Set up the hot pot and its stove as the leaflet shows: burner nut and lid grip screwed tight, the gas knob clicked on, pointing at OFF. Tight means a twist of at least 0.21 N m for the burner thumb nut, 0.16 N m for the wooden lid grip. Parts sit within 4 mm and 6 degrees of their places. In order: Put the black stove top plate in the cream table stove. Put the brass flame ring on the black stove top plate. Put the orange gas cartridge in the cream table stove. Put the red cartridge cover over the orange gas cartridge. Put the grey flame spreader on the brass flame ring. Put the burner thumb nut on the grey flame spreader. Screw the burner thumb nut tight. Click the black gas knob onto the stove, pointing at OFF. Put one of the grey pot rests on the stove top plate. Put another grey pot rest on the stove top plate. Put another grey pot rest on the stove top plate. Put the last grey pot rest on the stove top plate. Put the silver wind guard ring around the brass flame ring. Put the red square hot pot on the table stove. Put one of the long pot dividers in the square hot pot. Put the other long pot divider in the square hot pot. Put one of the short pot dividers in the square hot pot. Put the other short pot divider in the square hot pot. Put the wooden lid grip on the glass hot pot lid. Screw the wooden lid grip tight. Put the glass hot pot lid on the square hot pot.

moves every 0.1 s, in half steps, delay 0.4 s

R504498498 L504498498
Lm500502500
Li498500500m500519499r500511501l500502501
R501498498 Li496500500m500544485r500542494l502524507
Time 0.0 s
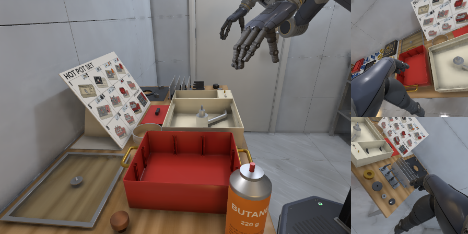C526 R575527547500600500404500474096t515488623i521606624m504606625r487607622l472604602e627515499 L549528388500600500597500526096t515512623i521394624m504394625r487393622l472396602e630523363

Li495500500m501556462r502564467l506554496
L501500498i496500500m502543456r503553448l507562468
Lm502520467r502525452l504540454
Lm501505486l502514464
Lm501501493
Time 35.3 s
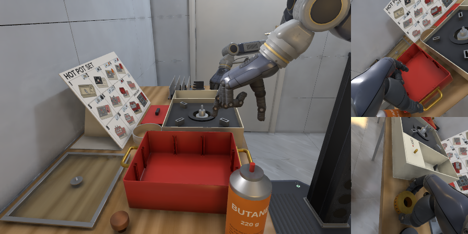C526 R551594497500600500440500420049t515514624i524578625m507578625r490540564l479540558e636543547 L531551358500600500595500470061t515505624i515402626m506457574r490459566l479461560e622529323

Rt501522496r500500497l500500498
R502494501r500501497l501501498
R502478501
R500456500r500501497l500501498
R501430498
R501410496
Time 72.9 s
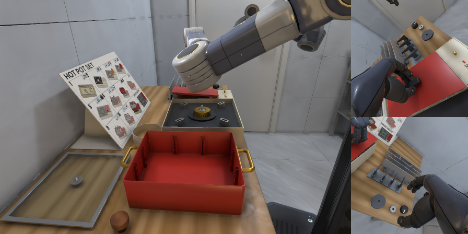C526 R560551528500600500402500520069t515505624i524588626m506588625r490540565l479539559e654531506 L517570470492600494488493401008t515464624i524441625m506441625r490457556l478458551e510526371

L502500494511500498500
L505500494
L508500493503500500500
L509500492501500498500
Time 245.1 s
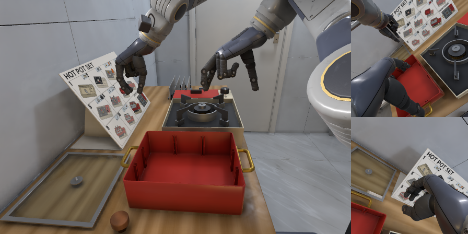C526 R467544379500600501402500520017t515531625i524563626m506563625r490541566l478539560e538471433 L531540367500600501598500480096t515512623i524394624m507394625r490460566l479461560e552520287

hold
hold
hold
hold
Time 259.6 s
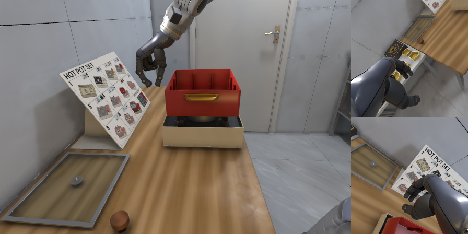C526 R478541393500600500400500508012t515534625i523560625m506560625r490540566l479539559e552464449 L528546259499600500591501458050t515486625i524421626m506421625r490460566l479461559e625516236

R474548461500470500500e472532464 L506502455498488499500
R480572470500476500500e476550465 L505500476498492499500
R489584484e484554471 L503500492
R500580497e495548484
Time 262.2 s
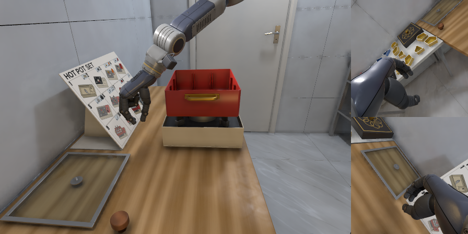C526 R466566399500600500403500476012t515534625i523560625m506560625r490540566l479539559e546481454 L521547254500600500596500473050t515486625i524421626m506421625r490460566l479461559e620516250

B512437458
B512435457
B512436458
B512439460
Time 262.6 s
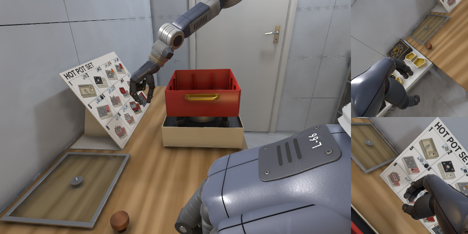C526 R467566437500600500401500486012t515534625i523560625m506560625r490540566l479539559e553481488 L508547287500600500593500463050t515486625i524421626m506421625r490460566l479461559e604516277

B512443462
B511448466
B509455471
B508463476
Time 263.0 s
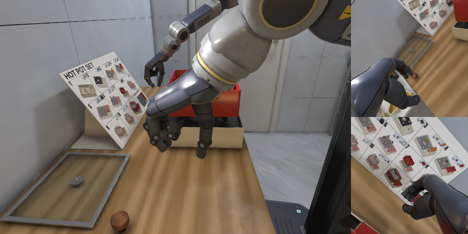C526 R477566492500600499400500501012t515534625i523560625m506560625r490540566l479539559e567481524 L494547338500600500586500450050t515486625i524421626m506421625r490460566l479461559e590516308

B506472481
B504482487
B502492494
hold
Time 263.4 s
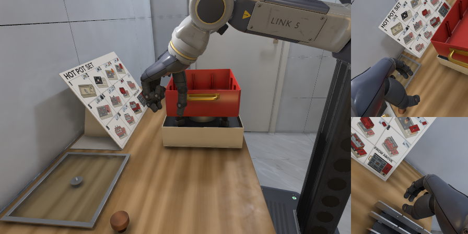C526 R485566523500600499400500509012t515534625i523560625m506560625r490540566l479539559e579481550 L490547368500600499582500443050t515486625i524421626m506421625r490460566l479461559e582516333

hold
hold
hold
hold
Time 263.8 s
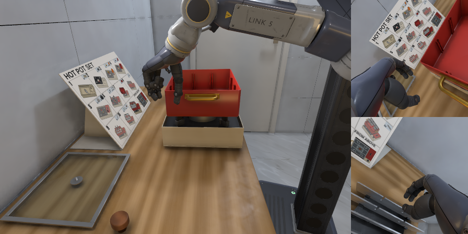C526 R490566534500600499401500512012t515534625i523560625m506560625r490540566l479539559e583481556 L489547379500600499580500440050t515486625i524421626m506421625r490460566l479461559e580516339

R503512502
R504522498
R504526498
R503526500
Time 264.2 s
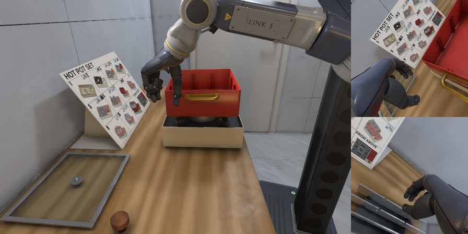C526 R489566533500600500401500512012t515534625i523560625m506560625r490540566l479539559e583481556 L489547378500600500580500440050t515486625i524421626m506421625r490460566l479461559e580516338

R503516500
hold
hold
hold
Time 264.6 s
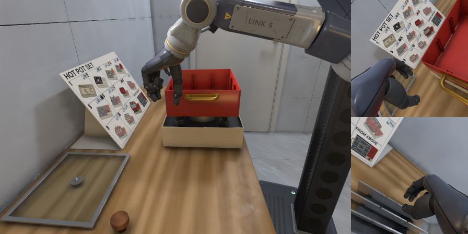C526 R489571533500600500401500512012t515534625i523560625m506560625r490540566l479539559e582485554 L489547378500600500580500440050t515486625i524421626m506421625r490460566l479461559e580516338

R503518500
R504536498502500501500
R502540497e492522487
R503530500e491514488
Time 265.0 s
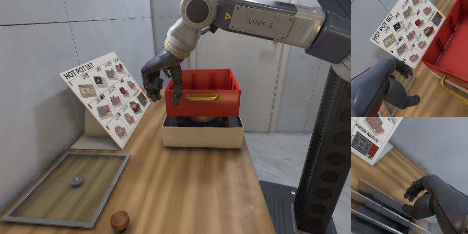C526 R489572533500600500401500512012t515534625i523560625m506560625r490540566l479539559e582485554 L489547378500600500580500440050t515486625i524421626m506421625r490460566l479461559e580516338

R503516500
hold
hold
Rt500506500i500496500m500495500
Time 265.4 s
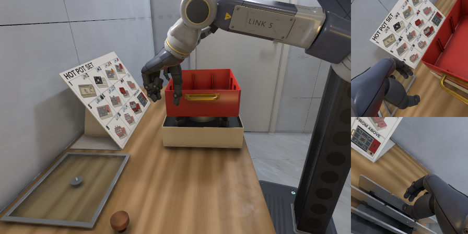C526 R490579533500600500401500512012t515534625i523560625m506560625r490540566l479539559e581490552 L489547378500600500580500440050t515486625i524421626m506421625r490460566l479461559e580516338

Rt500507500
Ri500495500m500495500
Rt500506500i500495500m500494500
Rt500502500i500495500m500499500
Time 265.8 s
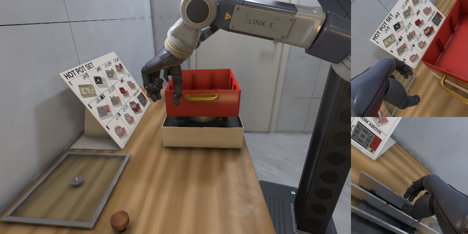C526 R490581533500600500401500512010t515534625i523560625m506560625r490540566l479539559e581490552 L489547378500600500580500440050t515486625i524421626m506421625r490460566l479461559e580516339

Ri500495500
Rt500509497i499498499m499497498r500500499
Rt501515494i499496497m499493496r500500497l500500498
Rt502520492i498493496m499491496
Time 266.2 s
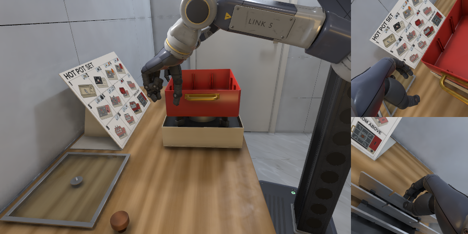C526 R490580533500600500401500512000t515539626i524555626m507554626r490540566l479539559e581490552 L489547378500600500580500440050t515486625i524421626m506421625r490460566l479461559e580516339

R502496501t502518493r500500497l501500497
R503478500r500500497
R503456500i498492497l501501498
R502430501r500500497l500500498e507458518
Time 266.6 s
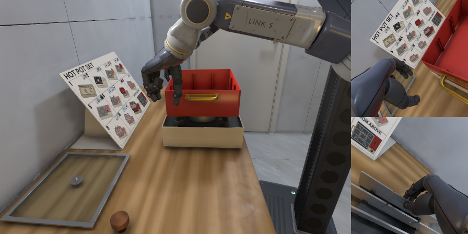C526 R490581533500600500401500512000t515541625i524555625m506554625r490540564l479539558e581490552 L489547378500600500580500440050t515486625i524421626m506421625r490460566l479461559e580516339

R503408500e509442522
R503396500r500501497l500500498e512436521
R503392500e508434516
R504392495r500501497l500501498e510436513
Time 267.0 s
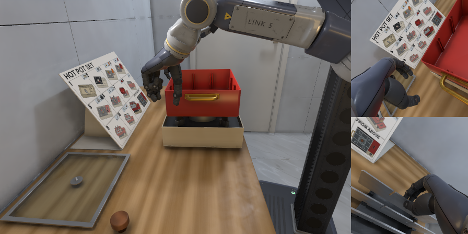C526 R489572533500600500401499512000t515541625i524555625m506554626r490540561l479540555e582485554 L489547378500600500580500440050t515486625i524421626m506421625r490460566l479461559e580516339

R504392488e510442510
R506396472500498500500e508440503
R511406456499496502500r500501499l500501499e500444497
R515422434500496500500e492456491
